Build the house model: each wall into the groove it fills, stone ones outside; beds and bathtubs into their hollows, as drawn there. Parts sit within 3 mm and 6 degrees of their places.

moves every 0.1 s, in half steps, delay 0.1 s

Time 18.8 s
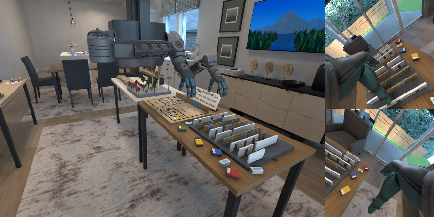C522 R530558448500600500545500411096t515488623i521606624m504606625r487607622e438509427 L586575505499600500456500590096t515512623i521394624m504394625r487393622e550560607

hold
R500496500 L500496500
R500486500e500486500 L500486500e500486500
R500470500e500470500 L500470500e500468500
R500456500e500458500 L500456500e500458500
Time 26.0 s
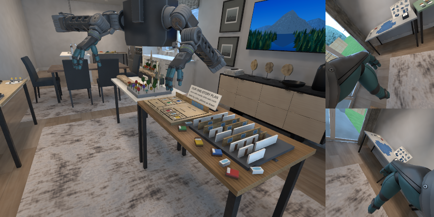C522 R406530465500600500447500415096t515488623i521606624m504606625r487607622e344477544 L513544424499600501554500584080t515501624i524406625m506406625r490460566e581529508

R417510567
R417510567
R417512567
R415512567
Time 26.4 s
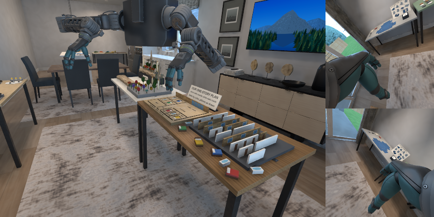C522 R389533479500600500447500415096t515488623i521606624m504606625r487607622e339476571 L513544424499600501554500584080t515501624i524406626m506406625r490460566e581529508

R415512567
R417512567
R417512567
R417510567
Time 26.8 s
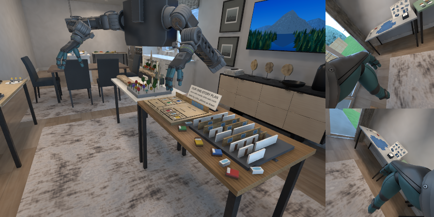C522 R371535493500600500447500415096t515488623i521606624m504606625r487607622e343473598 L513544424499600501554500584080t515501624i524406626m506406625r490460566e581529508

R417510567500502500500
R417510565
R415512567
R415512567
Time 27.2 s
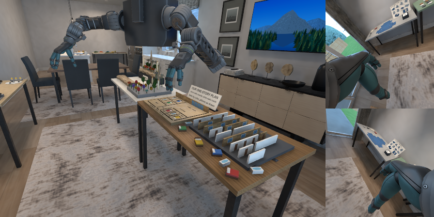C522 R353538507500600500447500415096t515488623i521606624m504606625r487607622e353469618 L513544424499600501554500584080t515501624i524406626m506406625r490460566e581529508

R417512567e548490564
R419512567
R421510563
R430508556
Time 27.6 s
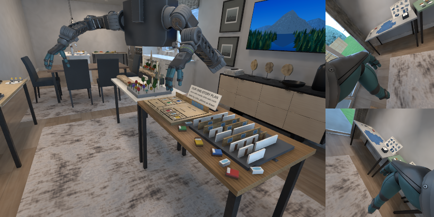C522 R336540521501600500447500415096t515488623i521606624m504606625r487607622e362467630 L513544424499600501554500584080t515501624i524406626m506406625r490460566e581529508

R447506543
R474504522
hold
hold
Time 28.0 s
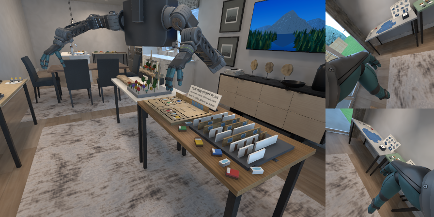C522 R326541528500600500447500415096t515488623i521606624m504606625r487607622e364465632 L513544424499600501554500584080t515501624i524406626m506406625r490460566e581529508

R500500500
hold
L502504498502498500500
L503514492506492501500e501498494
L505526484510482503500e505494488
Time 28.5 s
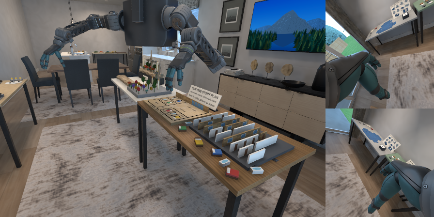C522 R326541528500600500447500415096t515488623i521606624m504606625r487607622e364465632 L513545424499600502553499585080t515501624i524406626m506406625r490460566e581528508

Re502506502 L508540477514474505500e507494483
L514552471516468505500e508494477
L521564466520460504500e510490473
L527574462520452502500e509488469
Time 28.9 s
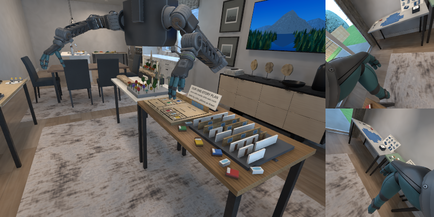C522 R326541528500600500447500415096t515488623i521606624m504606625r487607622e364466632 L515553420496599511538492592080t515501624i524406626m506406625r490460566e582527504

L535582459520446500500e509486465
L545588458520440498500e511484463
L556590455516436497500e511480461
L569592456511434491500e511478461
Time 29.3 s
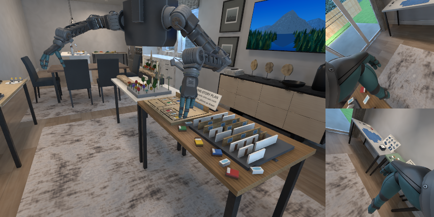C522 R326541528500600500447500415096t515488623i521606624m504606625r487607622e364466632 L522570412488597523501477597080t515501624i524406626m506406625r490460566e584524497

L581590459507434487500e511478461
L593582460501434486500e511478463
L601572461495436484500e509476465
L605560465491440483500e507476467
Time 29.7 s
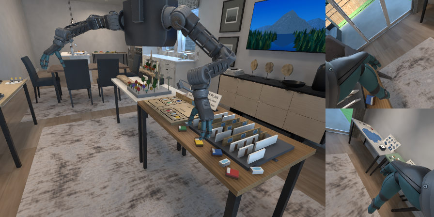C522 R326541528500600500447500415096t515488623i521606624m504606625r487607622e364466632 L542591402485597521449474582080t515501624i524406626m506406625r490460566e587519487

L606548469489446483500e505478469
L602538473487452483500e506480473
L594526476485460483500e504480476
L581516481485466485500e504484480
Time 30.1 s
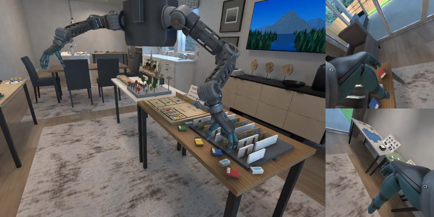C522 R326541528500600500447500415096t515488623i521606624m504606625r487607622e364466632 L562600396490599510422486560080t515501624i524406626m506406625r490460566e588515482

L563508487489474487500e503488486
L543504490491484491500e501492490
L524500494496492494500e502492496
hold
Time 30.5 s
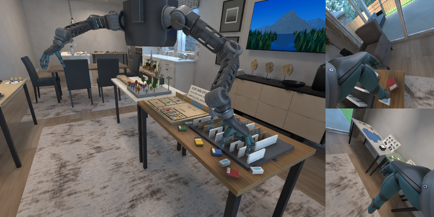C522 R326541528500600500447500415096t515488623i521606624m504606625r487607622e364466632 L576602393499600500411499545080t515501624i524406626m506406625r490460566e589512479

hold
hold
L500502500
L500506500
L502520502
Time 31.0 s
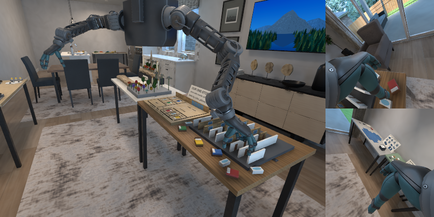C522 R326541528500600500447500415096t515488623i521606624m504606625r487607622e364466632 L577602393500600500410500544080t515501624i524406626m506406625r490460566e588512478

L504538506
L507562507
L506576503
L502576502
